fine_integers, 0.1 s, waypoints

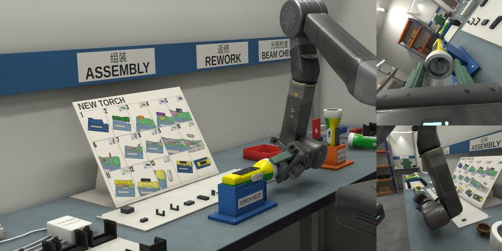R 363 168 884, -35 94 0, 59 22 -78, 55. Base. Camera -784 1014 1240, 87 -47 -16, -48 -88 -4
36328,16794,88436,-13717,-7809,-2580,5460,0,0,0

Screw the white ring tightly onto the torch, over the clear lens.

36171,16882,88238,-14211,-7253,-1890,4563,-23,26,2
